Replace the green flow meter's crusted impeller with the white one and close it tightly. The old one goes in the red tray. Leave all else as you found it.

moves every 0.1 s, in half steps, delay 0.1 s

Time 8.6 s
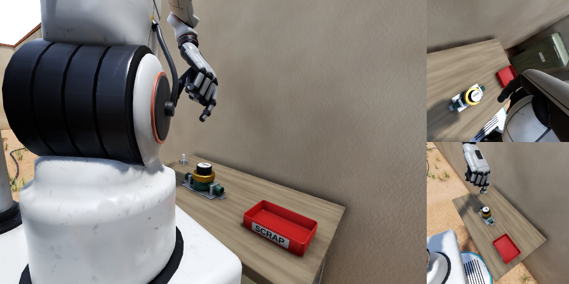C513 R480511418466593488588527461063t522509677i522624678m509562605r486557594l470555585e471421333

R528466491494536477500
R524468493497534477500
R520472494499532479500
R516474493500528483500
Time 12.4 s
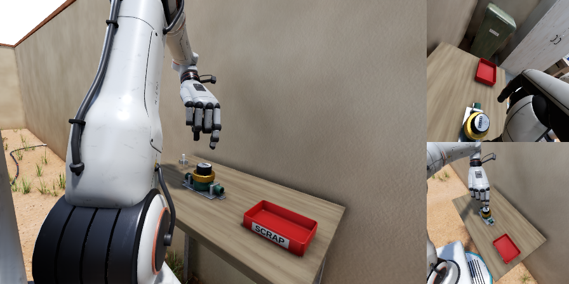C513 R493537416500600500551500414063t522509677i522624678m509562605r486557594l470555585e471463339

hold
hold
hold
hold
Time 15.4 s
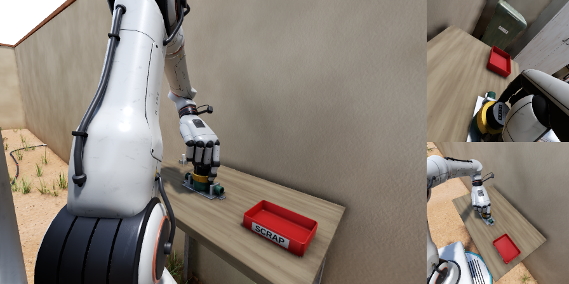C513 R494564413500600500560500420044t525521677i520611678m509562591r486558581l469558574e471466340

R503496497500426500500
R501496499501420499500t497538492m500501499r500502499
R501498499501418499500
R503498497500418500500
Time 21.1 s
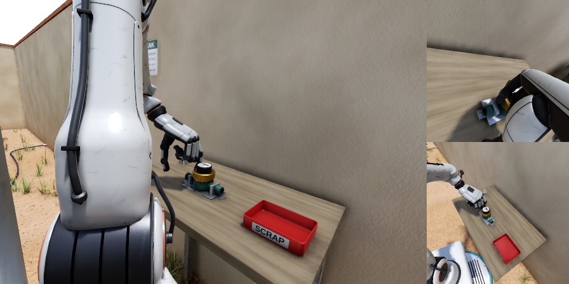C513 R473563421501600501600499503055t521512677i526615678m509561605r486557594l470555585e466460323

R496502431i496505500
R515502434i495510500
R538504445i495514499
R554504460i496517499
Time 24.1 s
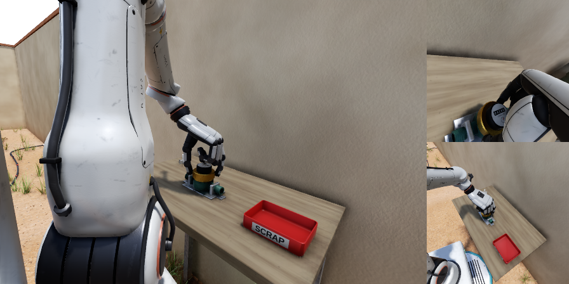C513 R494562413500600500600500501045t521520677i521612678m509561603r486557592l470556583e470459313

Rt503538492i504462491m500500495r500500496l501501496
Rm500500495r500500496
Rr500500496l501501497
Rm500500496r500501496l500501497
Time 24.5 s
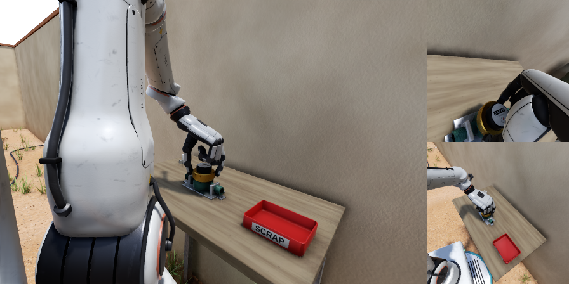C513 R494562413500600500600500501044t521521677i521611678m509561597r486557587l470557578e470459312

Rm500500496r500501496l500501497
hold
Rm500501497r499501497l500501497
R500496497
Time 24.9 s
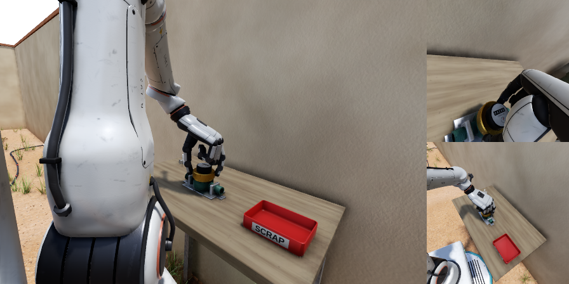C513 R494562413500600500600500501044t521521677i521611678m509561592r486558583l470558575e470459312

R500492497
R500488497t502538492m500502498r500502498l500501499
R501486499
R501486499
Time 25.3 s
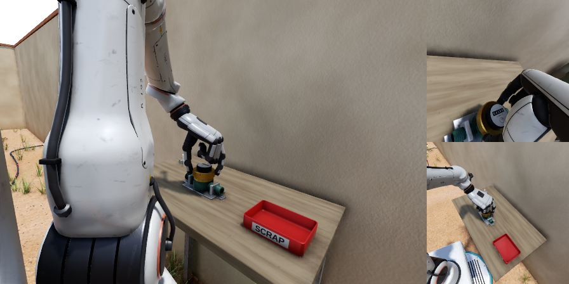C513 R494561413500600500600500501045t522521677i521611678m509563590r486559580l469560573e470459312

R500486497r499502499
R500486497
R501486499
R501484499
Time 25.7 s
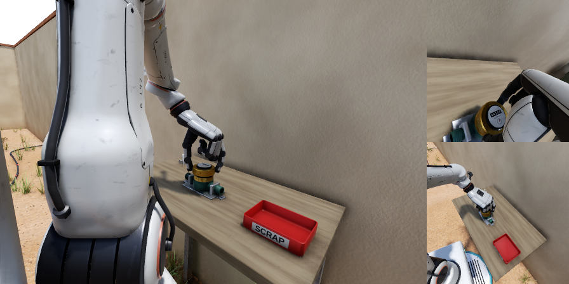C513 R494558413500600500600500501045t521521677i521611678m509564589r485561579l469560573e470459311

R501484499
R501486499
R501492499
hold
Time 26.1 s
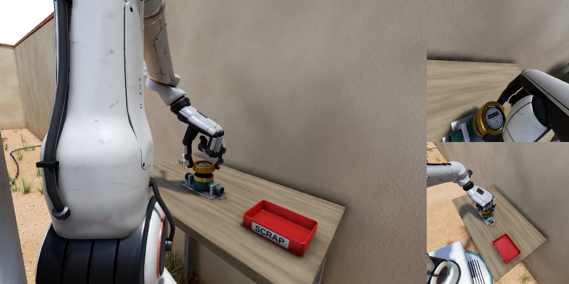C513 R494555413500600500600500501045t521521677i521611678m509564589r485561579l469560573e470458310

hold
R500476497
R504456501
R520456520500494500500
R538474538499490501500
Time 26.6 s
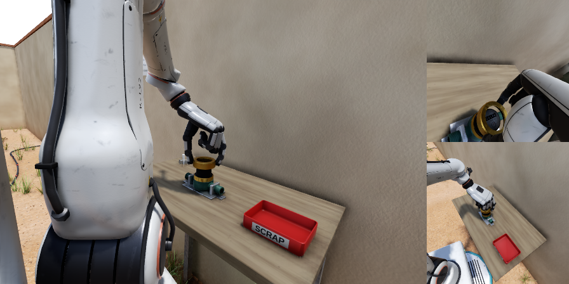C513 R495551413500600501600500501045t521521677i521611678m509564589r485561579l469560573e470458309

R554500554499486501500
R561522558500484500500
R562534559501484499500
R557542554504486499500
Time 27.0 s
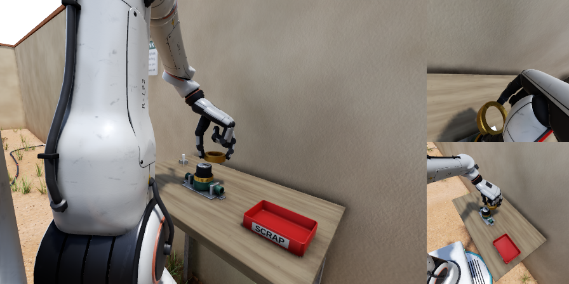C513 R505550424499600499599501511045t521521677i521611678m509564589r485561579l469560573e471459317

R537558534504490499500
R516572513
R504568501
R500556497
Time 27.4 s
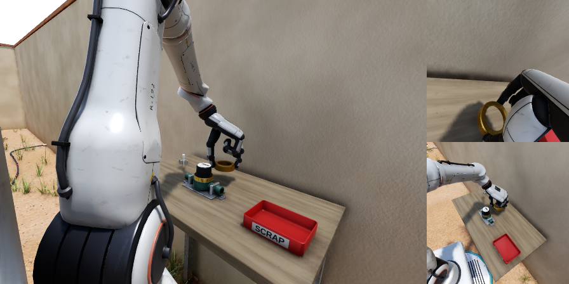C513 R513563433499600499598501518045t521521677i521611678m509564589r485561579l469560573e473461327

R499540496
R500528497t501529495i504472495
R500516497t500510499i501490499
Rt500499500i500501500
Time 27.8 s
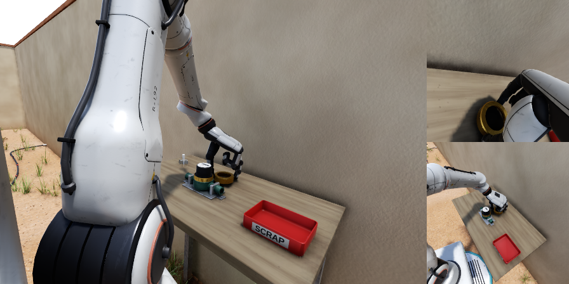C513 R513573433500600500598500518046t521521677i521611678m509564589r485561579l469560573e473462330

R500500497i499501500
Rt501498500i500501500
Rt500498500i500502500
Rt500494500i500505500m500499503r500499502l500499502
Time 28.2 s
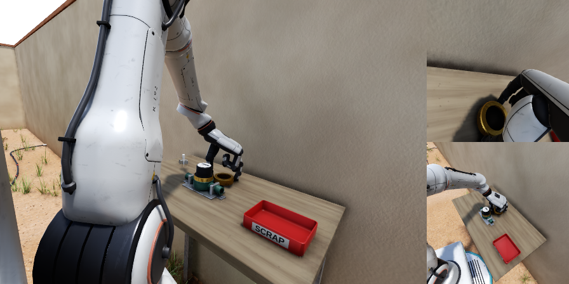C513 R513574433500600500598500518050t521518677i521614678m509564589r485561579l469560573e473462331

Rt500492500i500510500m500499508l500500504
Rt500494500i500510500m500497510r500497508l500498505
R500486500t500498500m500499510r500498505l502497508
R500462500i500499500m500500508r501496506l502496505
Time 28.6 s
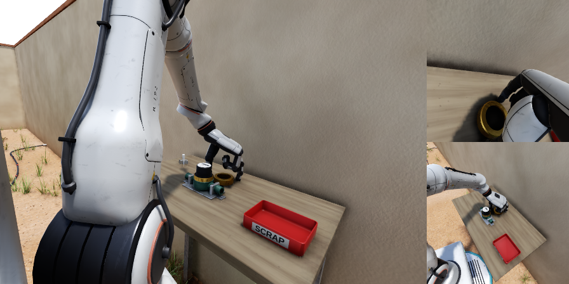C513 R513574433500600500598500518061t521511677i521624678m509561598r485559585l468559577e473462331

R499436496i500496500r501497505l501499503
R494418492503504500500m500500503r500498504l500500503
R487422484510510499500t500505500i500496500m500500502r499501505l501500504
R477444469520516497500t500511500i500492500l501499503
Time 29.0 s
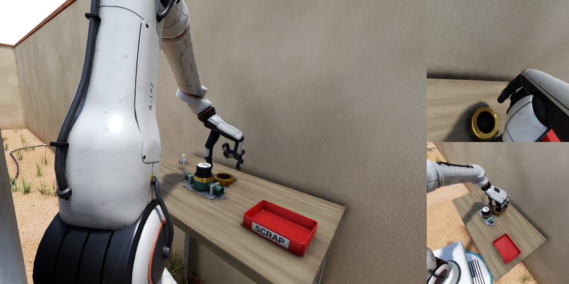C513 R513560432500600503599499515059t521511677i521621678m509562605r486555591l469556583e472461325

R470466459525522497500t500511500i500488500
R467474459525524497500t500500499i500498500
R469478460525524497500t501504500i501494500m500500498r500501499l500500498
R467480459525524497500t500502500i500497500m499500500r500501500l500500499
